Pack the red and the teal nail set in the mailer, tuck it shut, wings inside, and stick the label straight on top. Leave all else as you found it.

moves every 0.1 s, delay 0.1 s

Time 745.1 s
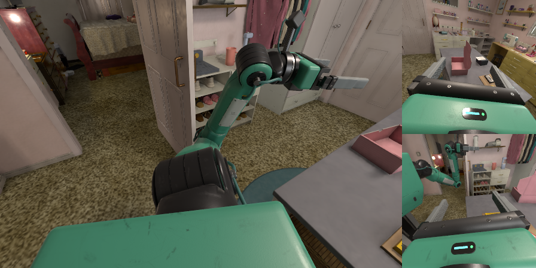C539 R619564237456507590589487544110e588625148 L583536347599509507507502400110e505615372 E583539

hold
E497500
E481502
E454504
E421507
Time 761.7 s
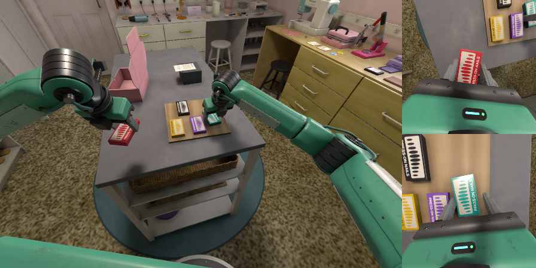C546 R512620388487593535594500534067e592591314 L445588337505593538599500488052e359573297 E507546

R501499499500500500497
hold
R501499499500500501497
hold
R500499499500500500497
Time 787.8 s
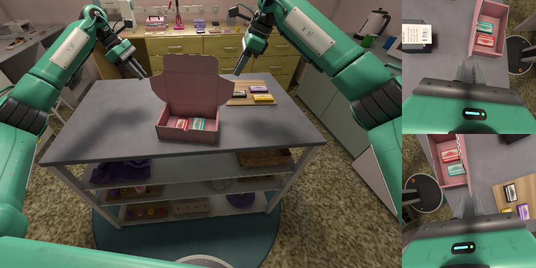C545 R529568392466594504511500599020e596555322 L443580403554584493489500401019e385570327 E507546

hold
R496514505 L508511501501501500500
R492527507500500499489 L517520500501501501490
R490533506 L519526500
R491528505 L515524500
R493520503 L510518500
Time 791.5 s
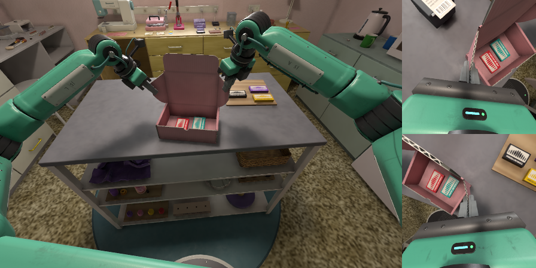C545 R521582386481594529582500557002e601561321 L455591393540584537567501426002e370579314 E507546

R492502498500519500500 L506503496500482499500
R492502498500519500500 L506503496500482499500
R492502499501519500500 L507502496500481500500
R492502499501519500500 L507502497500481500500
R491502499501519500500 L507503497501481499500
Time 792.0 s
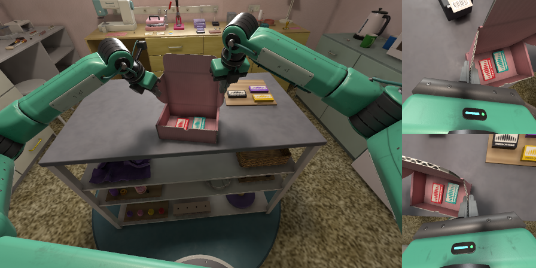C545 R518582385491594534597500525002e598560322 L458591390525583549588501453002e372579316 E507546

R491502500502519500500 L506503497501482499500
R491502500502519500500 L507503497501481499500e509495509
R492503499503518500500 L507503498502482499500
R492504497506516500500 L506505497505484498500
R493506495510513500500 L504507495509487498500
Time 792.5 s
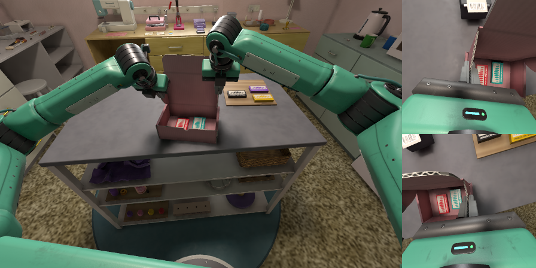C545 R514583383503592539600500492002e592558324 L462591388509581559599500485002e377579320 E507546

R494509492514509499500 L502510493513491497500
R495511489516505498500 L500512492516495497500
R497512488518501497500 L498513493517499498500
R498513488518499497500 L497513493518502499500
R499513489517496496500 L496514494518504500500
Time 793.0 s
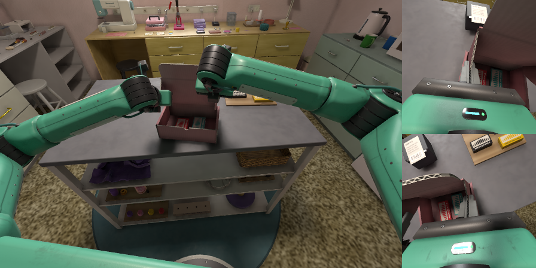C545 R512587378510577563598502482002e594561324 L463596384505561579600498495002e374585316 E507546

R499513491515495495520 L496514495516505500500e483504481
R499509495509497497500 L497510497510503501500e489498489
R499505499503499499500
hold
hold
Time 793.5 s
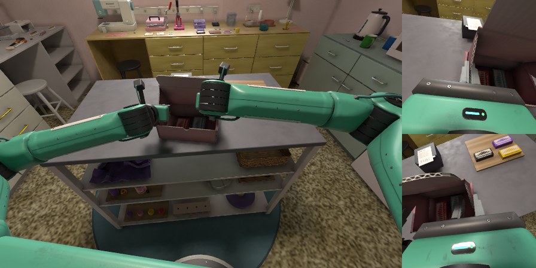C545 R512591374510564576599501487022e598563322 L462599382510544589599499489002e368589309 E507546

hold
R499499499
R498491489
R496482479500499499500
R495479477499496498500
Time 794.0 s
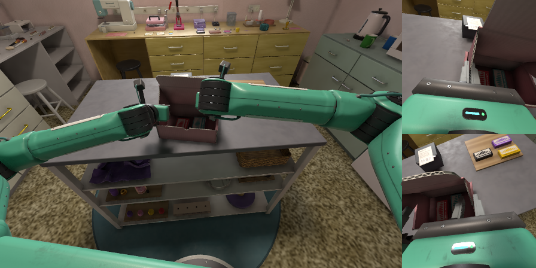C545 R512588370510564576599501487022e598562322 L462599382510545589599499489002e368589309 E507546

R496480480498492497500
R497482486497488496500
R497483489496485495500
R497484491495483494500
R498485492495482494500
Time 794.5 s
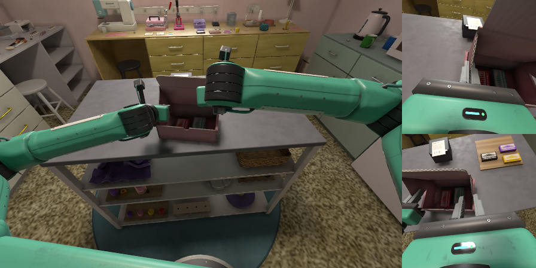C545 R511577361499567574600493507022e601555321 L462599382510545589599500489002e368589309 E507546

R498485492496482494500
R498485491496483494500
R497485491496483494500
R497485492495483495500
R497486494495482494500
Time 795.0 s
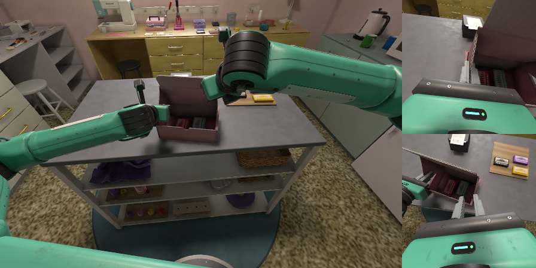C545 R510568356484573566591484539022e608550317 L462599382510545589599500489002e368589309 E507546

R497486497496482494530
R496488503496482494500
R495490508495482494500
R494493514495483494500
R492494519496483494500
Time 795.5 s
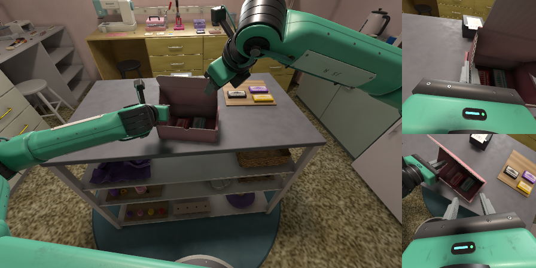C545 R508561356473580553571479567052e610546316 L462599382510545589599500489002e368589309 E507546

R492494522496482494500
R492494522496482494500
R493494522496482494500
R493495523496483494500
R493495523496483494500
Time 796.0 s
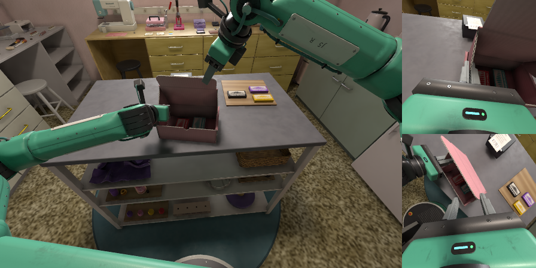C545 R505558366468587537543479588052e604545319 L462599382510545589599500489002e368588309 E507546

R493494523496482494500
R493494523496482495500
R494495521497484495500
R495498514498490496500
R498500506
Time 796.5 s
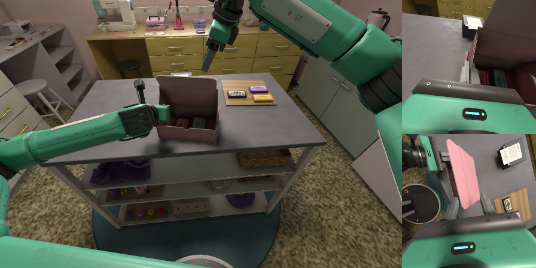C545 R502554377468592521513482598052e591542323 L462599381510545589599500489002e368588309 E507546

hold
hold
R500514509498500501500
R501525515496500501500
R501529512495500501500
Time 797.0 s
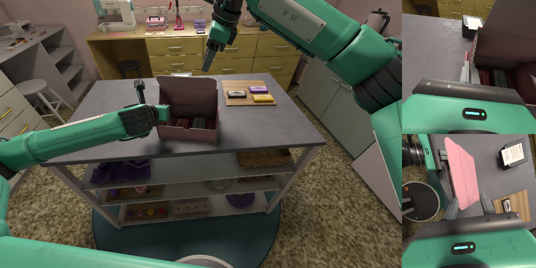C545 R502557379468593518511484598052e590543324 L462599382510545589599500489002e368589309 E507546

R500524504496500501500
R499520495496500501500
R498518490496500500500
R497521491495500500500
R497524494495500500500
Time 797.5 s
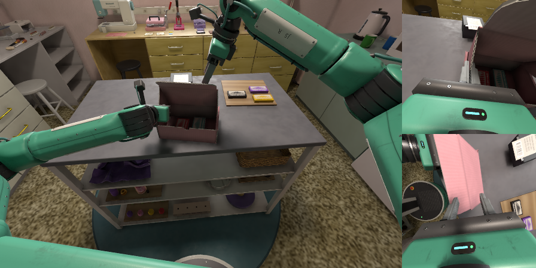C545 R502567378466594511512492599052e590549324 L462600382510544589599500489002e368589309 E507546

R498526497495500500500
R499526501495500500500
R499524505496500500500
R499522508497500500500
R499520510498500500500
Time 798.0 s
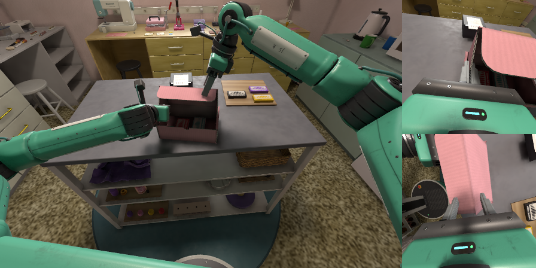C545 R502577376466594502511502599053e590556325 L462600382510545589599500489002e368589309 E507546

R500517511
R499511508
R499506505501501500490
R499505503
R499506503
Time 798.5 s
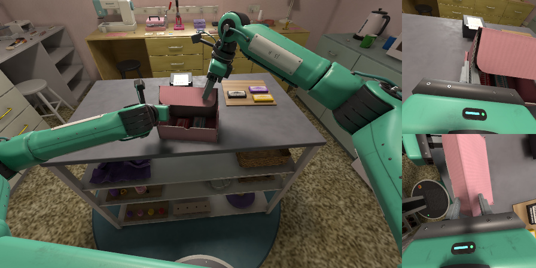C545 R502582379465594501512504599044e589558325 L462599382509545589599500490002e368589309 E507546

hold
R499506503
hold
hold
hold
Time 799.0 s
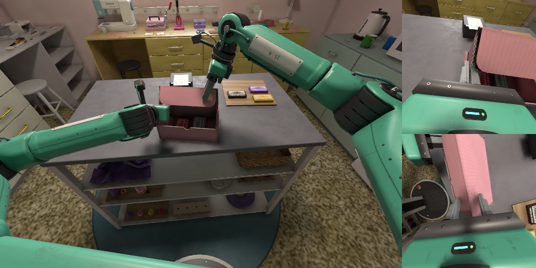C545 R502582379465594501512503599044e590559325 L462600382509545589599500490002e368589309 E507546

L500502501499501499520
hold
hold
L499502502500500500500
L499501500
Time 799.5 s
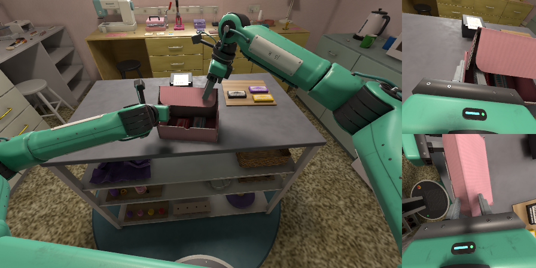C545 R502583379465594501512503599043e590559325 L462599381510545589599499489022e368589309 E507546

L497495487
L494488474
L485487472
R499505501501500499500 L476489479
R498510497508500498500 L469493491500501501500
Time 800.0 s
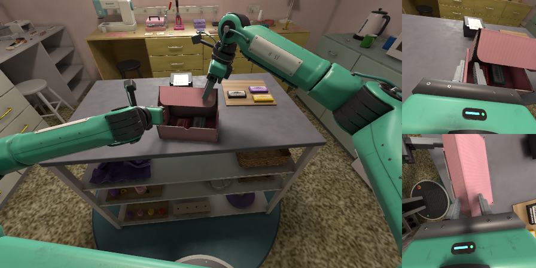C545 R502583379465594501512503599044e589559325 L458594371510545589599500489022e364586305 E507546

R498516491515500498500 L468496502502503504516
R497519488518500498500 L481499513504507508500
R498519489519500497500 L495501522506510511500e492489492
R498520491519500497500 L504503528507511512500
R498521491518499497500 L506503528507512513500
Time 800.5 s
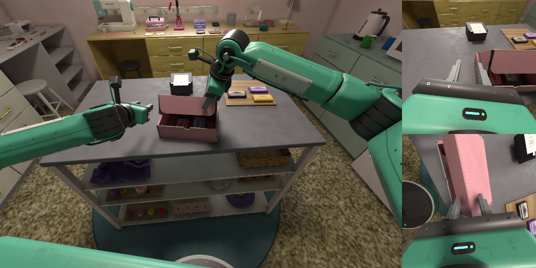C545 R502589374469591528512474596043e598561322 L449592376514540590597513479038e354580295 E507546

R498522492518499497500 L507502527507512513500
R498522493519500498500 L507502527507512513500
R498522494519500498500 L507503528507512513500e505507504
R498520495516500498503 L507503528508512513500e504508503
R498513497504500499500 L507504526508512513500e502502503
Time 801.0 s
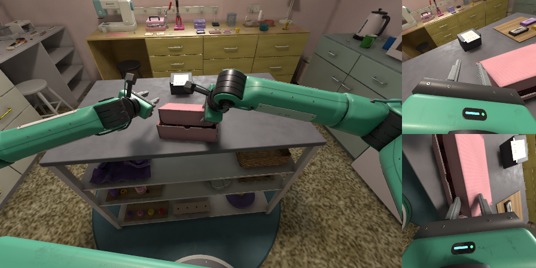C545 R501598369472577557510443582044e605565319 L453592390526533591584539462038e356581298 E507546

R498505498491500501505 L506502526507512513500
R498502498484500502500 L506503527507512513500
R498503496482499502510 L507503527507512513500
R498507493486499502500 L507503526507512513500
R498511493492500501500 L507503526507512513500
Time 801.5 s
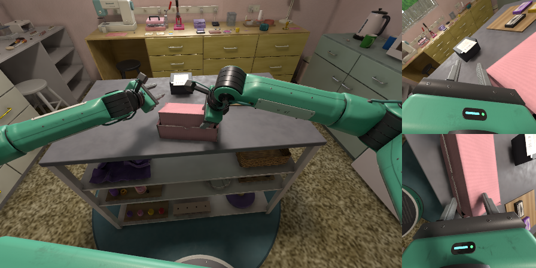C545 R501600367470586542511459591063e605566319 L457593403538529588562563453038e360581302 E507546

R498517493496500500500 L507504526508512513500
R498519496 L507503526508512513500
R498519498 L507504526507511513500
R498518498 L507504526507512514500
R499514499 L506504525507512514500
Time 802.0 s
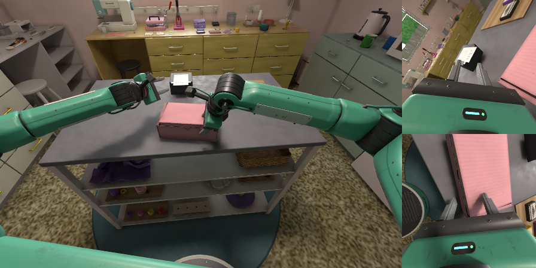C545 R501607364470587539511463592063e604569319 L461594416549528582534581452038e365576310 E507546

R499512500 L507504526507512513500
L507504526507512513500
L506504524506511512500
L503503516504506508500
L500504507501502503500
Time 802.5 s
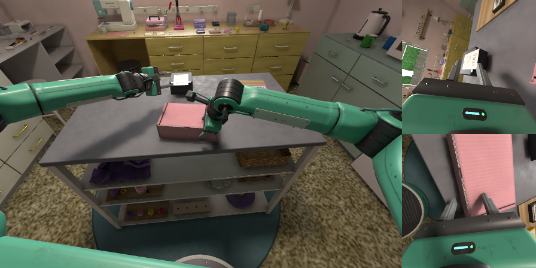C545 R501609364470587539511463592063e605571319 L465595428559530575504592460038e373559320 E507546

hold
hold
hold
hold
R499484500e503484500 L505514508
R501466502e505473500 L510525513
